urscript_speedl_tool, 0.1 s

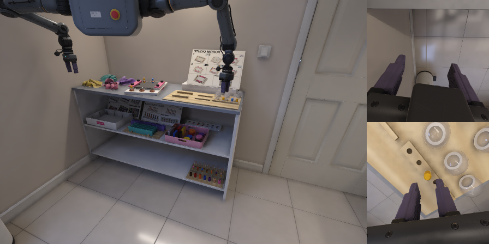R 285 326 1169, 0 100 0, 75 0 66, 29. L -851 248 1394, 0 100 0, 86 0 -52, 76. Base. Camera 1239, 0 44 90, 100 -1 0

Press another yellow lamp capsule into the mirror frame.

speedl(in_tool([0.000, 0.000, 0.000, 0.00, 0.00, 0.00]), a=5) # right
rq_move(177) # right
speedl(in_tool([0.000, 0.000, 0.000, 0.00, 0.00, 0.00]), a=5) # left
rq_move(48) # left
set_base([0.000, 0.000, 0.00])
